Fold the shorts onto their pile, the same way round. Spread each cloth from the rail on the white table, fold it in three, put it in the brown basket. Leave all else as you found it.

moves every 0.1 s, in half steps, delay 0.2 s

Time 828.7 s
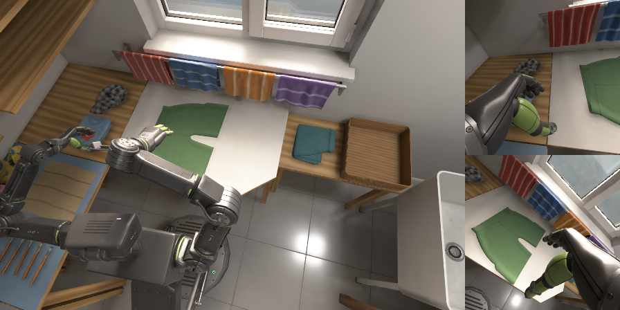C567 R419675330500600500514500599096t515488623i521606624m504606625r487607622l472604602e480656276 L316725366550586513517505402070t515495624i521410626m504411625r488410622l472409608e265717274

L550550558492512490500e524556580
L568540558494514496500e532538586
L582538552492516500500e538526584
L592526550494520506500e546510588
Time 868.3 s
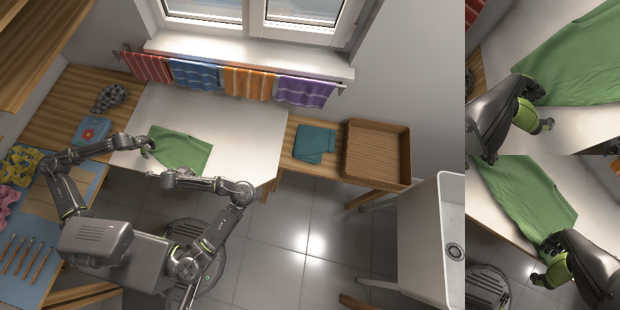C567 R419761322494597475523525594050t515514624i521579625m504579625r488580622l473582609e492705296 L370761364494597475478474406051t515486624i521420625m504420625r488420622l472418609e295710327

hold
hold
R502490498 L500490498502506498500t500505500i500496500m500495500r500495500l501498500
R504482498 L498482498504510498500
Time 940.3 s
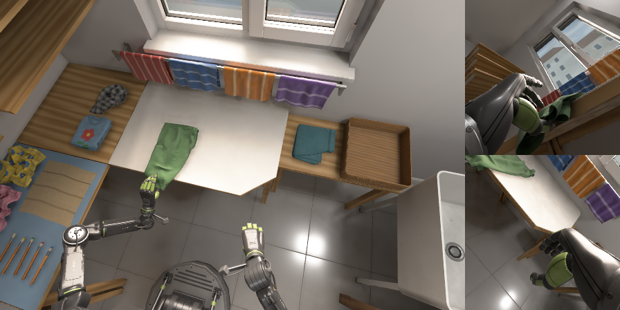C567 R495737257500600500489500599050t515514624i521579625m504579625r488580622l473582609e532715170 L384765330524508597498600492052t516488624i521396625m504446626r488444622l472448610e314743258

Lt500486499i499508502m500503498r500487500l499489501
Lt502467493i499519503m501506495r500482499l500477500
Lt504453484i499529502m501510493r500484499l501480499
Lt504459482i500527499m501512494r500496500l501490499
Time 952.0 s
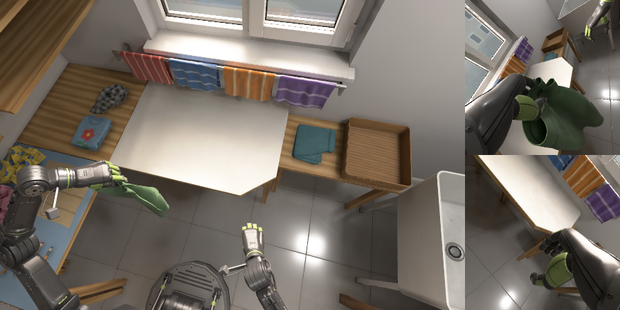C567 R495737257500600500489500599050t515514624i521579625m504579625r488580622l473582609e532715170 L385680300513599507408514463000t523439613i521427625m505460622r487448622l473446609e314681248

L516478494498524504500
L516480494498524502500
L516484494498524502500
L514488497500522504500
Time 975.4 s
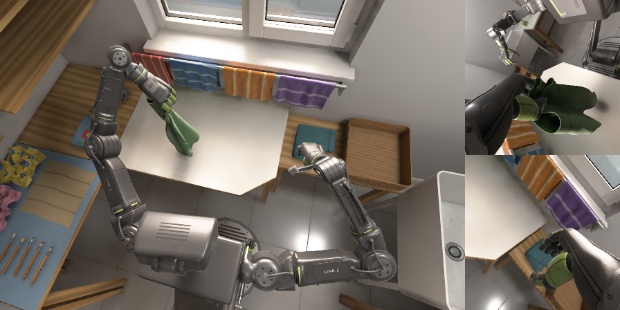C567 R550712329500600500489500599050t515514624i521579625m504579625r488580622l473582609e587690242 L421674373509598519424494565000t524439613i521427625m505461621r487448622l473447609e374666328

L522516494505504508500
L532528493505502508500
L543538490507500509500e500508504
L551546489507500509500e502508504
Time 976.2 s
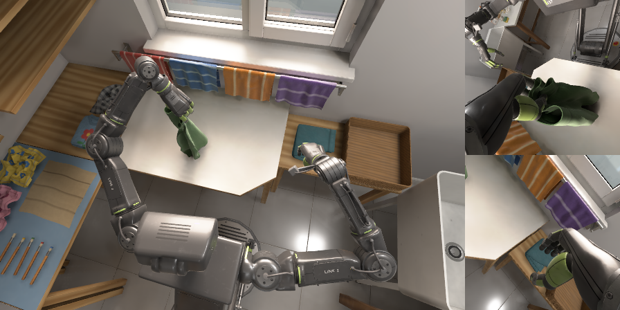C567 R550712329500600500489500599050t515514624i521579625m504579625r488580622l473582609e587690243 L434686371499596528431479570000t524439613i521427625m505461621r487448622l473447609e376666328

L543544492505496506500
L541542490502494504500
L541542490502492504500
R498496498 L541542490502492504500
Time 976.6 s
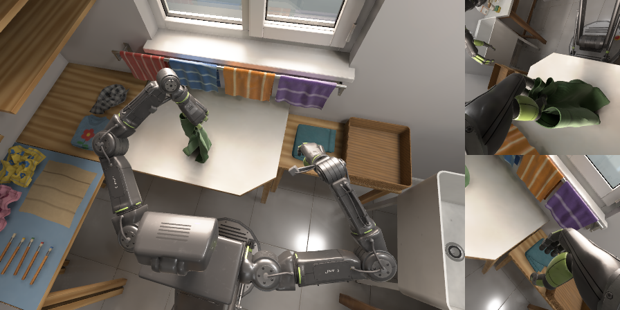C567 R550712329500600500489500599050t515514624i521579625m504579625r488580622l473582609e587690243 L447699369492595531431472567000t524439613i521427625m505462621r487448622l473447609e381669331

L541542490502494504500
L539542490502494504500
L539542490504492504500e525504506
L539542488504492504500e527502506
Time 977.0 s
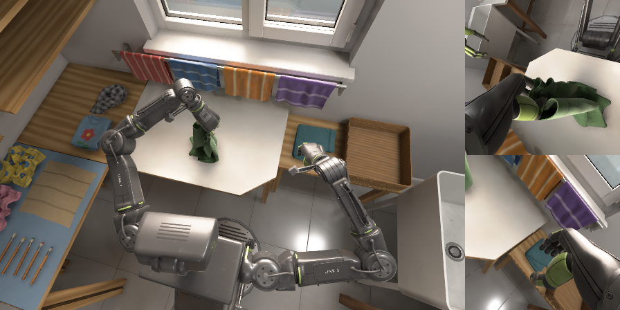C567 R550712329500600500489500599050t515514624i521579625m504579625r488580622l473582609e587690243 L456708367487594532428469562000t524439613i521427625m505462621r487448622l473447609e386672334

L539540488502492504500e531508507
L539540490502494504500e533512509
L541542490502494504500e537514509
L541542490502492504500e537508505
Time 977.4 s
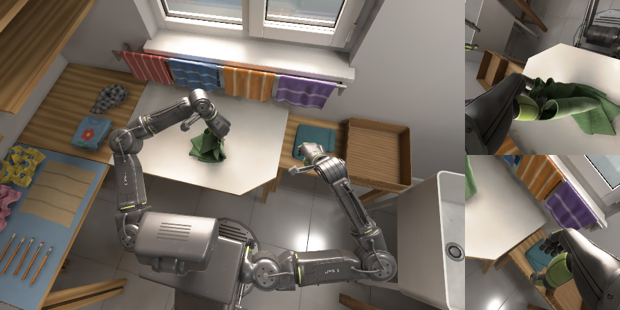C567 R550712329500600500489500599050t515514624i521579625m504579625r488580622l473582609e587690243 L465718366481593533426465557000t524439613i521427625m505462621r487448622l473447609e393673335

L541542490502490504500
L541540488503490506500
L541540488503488506500
L541542490503488506500
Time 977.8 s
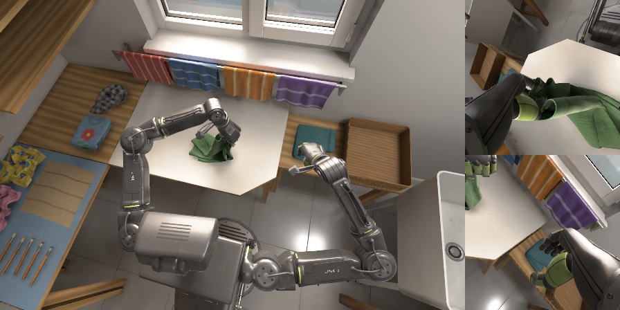C567 R550712329500600500489500599050t515514624i521579625m504579625r488580622l473582609e587690243 L475728364475591533424461552000t524439613i521427625m505462621r487448622l473447609e402675336

L541542488503488506500
L541540488503488508500
L543538488503490508500
L543540488501490506500e559514491
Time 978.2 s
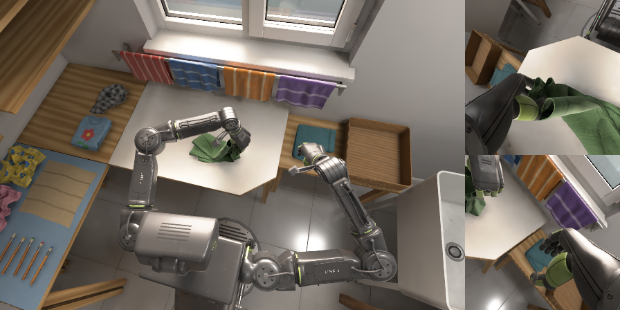C567 R550712329500600500489500599050t515514624i521579625m504579625r488580622l473582609e587690243 L484738362467589531422456544000t524439613i521427625m505462621r487448622l473447609e414679337

L543540488501488506500
L543538488503488506500e559530489
L545538486505486508500e561546487
L545534488505484508500e565550482
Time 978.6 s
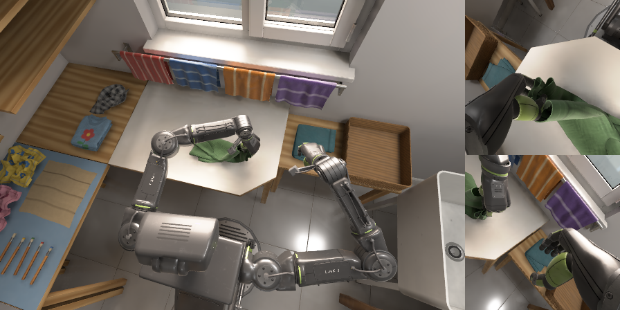C567 R550712329500600500489500599050t515514624i521579625m504579625r488580622l473582609e587690243 L494747359459587528421451536000t524439613i521427625m505462621r487448622l473447609e427684334

L543532488505486508500e562546476
L539528490505488508500e564544472
L529520491503490506500e552534473
L519514492502492504500e538524479
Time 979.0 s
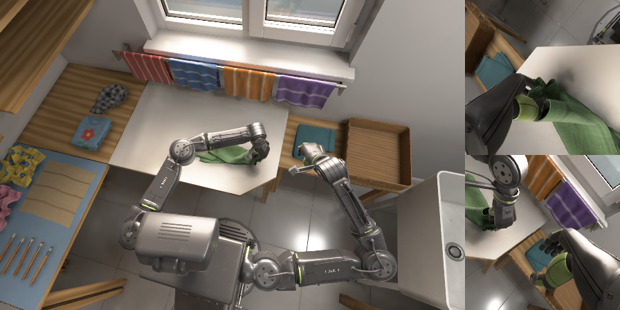C567 R550712329500600500489500599050t515514624i521579625m504579625r488580622l473582609e587690243 L504755357451583526421445526000t524439613i521427625m505461621r487448622l473447609e440694330

L508508495
hold
hold
hold
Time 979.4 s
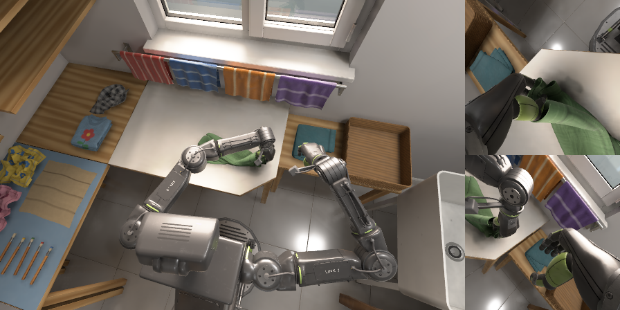C567 R550712329500600500489500599050t515514624i521579625m504579625r488580622l473582609e587690243 L508758356447581524421442522000t524439613i521427625m505461621r487448622l473447609e445697327

hold
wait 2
L496496498
hold
hold
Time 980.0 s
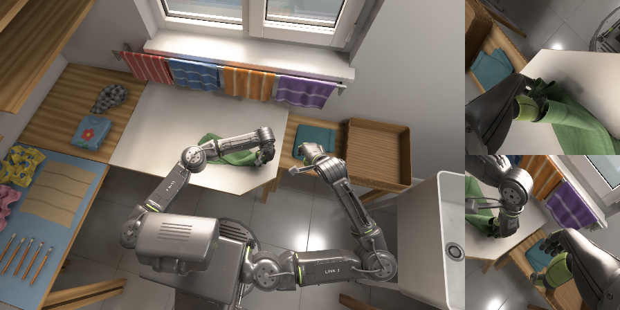C567 R550712329500600500489500599050t515514624i521579625m504579625r488580622l473582609e587690243 L508758356447581524421443522000t524439613i521427625m505461621r487448622l473447609e445697327

hold
L490488499500502498500
L480478502500504498500
L472466506498506496500e470498519
L466458507495510494500e460496522
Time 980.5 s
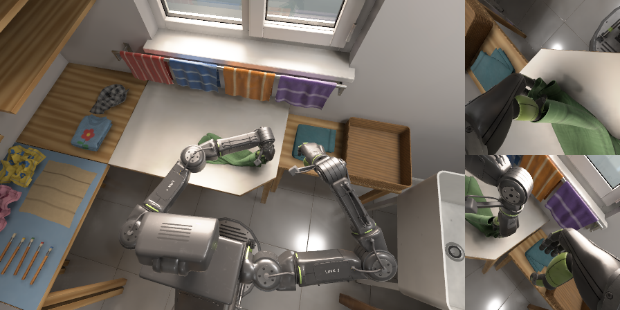C567 R550712329500600500489500599050t515514624i521579625m504579625r488580622l473582609e587690243 L507756356448582525421443523000t524439613i521427625m505461621r487448622l473447609e442696329

L459452508497512494500e450480523
L457448508497512494500
L459448508495512494500
L461448508495514494500
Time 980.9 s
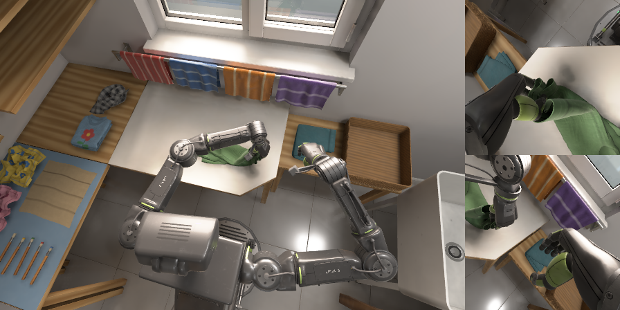C567 R550712329500600500489500599050t515514624i521579625m504579625r488580622l473582609e587690243 L501749358453584527421446529000t524439613i521427625m505461621r487448622l473447609e434694333

L461452510497514494500
L461456508497514494500
L463458507497516494500
L464458507497520494500
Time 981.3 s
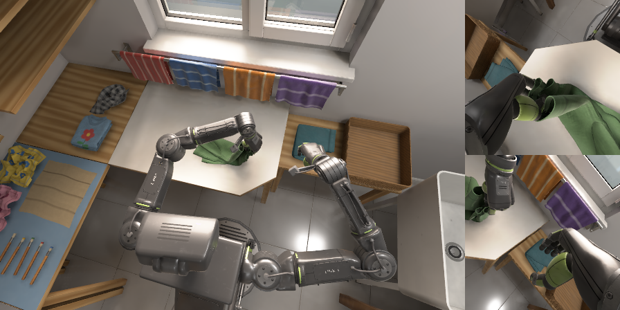C567 R550712329500600500489500599050t515514624i521579625m504579625r488580622l473582609e587691243 L491737361461587530422452540000t524439613i521427625m505462621r487448622l473447609e420689337

L466460507498522496500
L466462507498522496500e476476502
L464462505498522496500e470476501
L464462505498524496500e472486500
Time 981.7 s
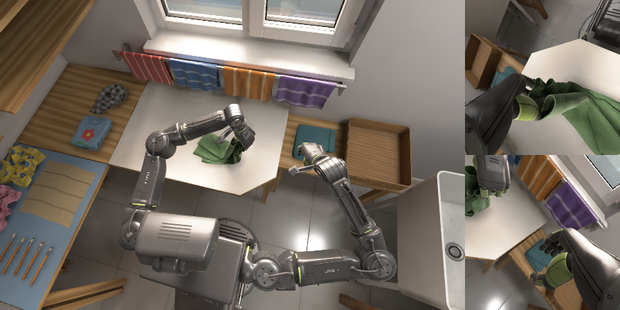C567 R550712329500600500489500599050t515514624i521579625m504579625r488580622l473582609e587690243 L484729363470589534427456552000t524439613i521427625m505462621r487448622l473447609e413685338

L466464507498524496500e478490500
L468462507498522496500
L468464507498522496500
L468466507498524496500
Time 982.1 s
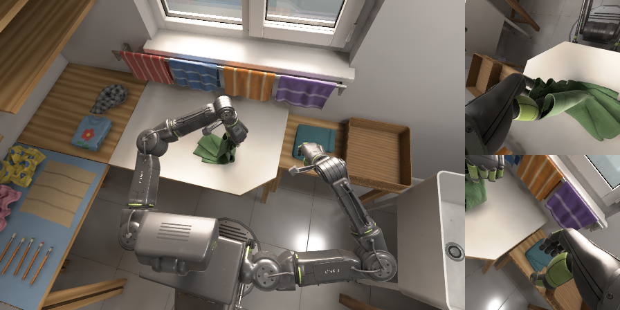C567 R550712329500600500489500599050t515514624i521579625m504579625r488580622l473582609e587690243 L478721364479590537436459565000t524439613i521427625m505462621r487448622l473447609e407682338

L468468505498524496500
L468468505498524496500
L470470507498522496500
L472472506498522496500
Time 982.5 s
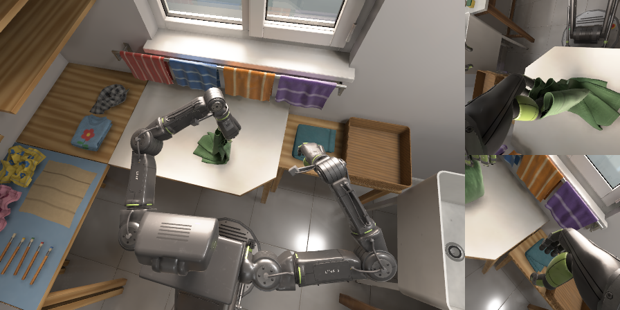C567 R550712329500600500489500599050t515514624i521579625m504579625r488580622l473582609e587690243 L472714366490592539448462576000t524439613i521427625m505462621r487448622l473447609e402681338

L472472504500524496500
L472474504500522496500
L476476504498520498500
L480482504498520498500
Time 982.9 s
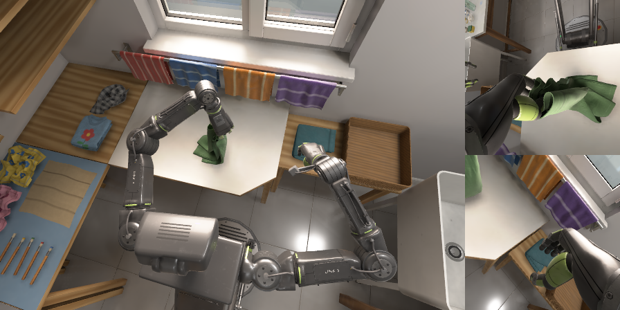C567 R550712329500600500489500599050t515514624i521579625m504579625r488580622l473582609e587690243 L466708368500592539461464585000t524439613i521427625m505462621r487448622l473447609e400680338

L484486501500516498500
L488490501500510498500
hold
L496496498
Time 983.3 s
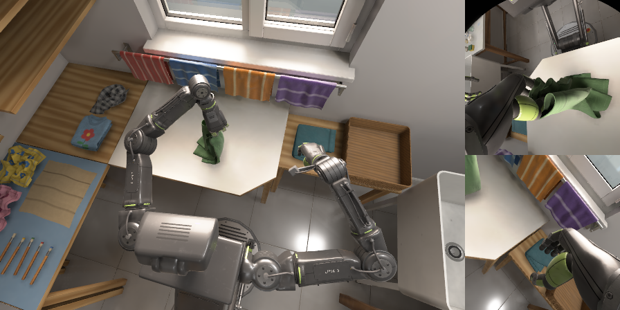C567 R550712329500600500489500599050t515514624i521579625m504579625r488580622l473582609e587690243 L463705369507592537472466590000t524439613i521427625m505462621r487448622l473447609e399679337

hold
hold
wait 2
R494494497502496498500t500488500i500512500m500512500r500512500l500511499 L498492496500498500500
R488490495503492494500m500513500 L500486496500494500500
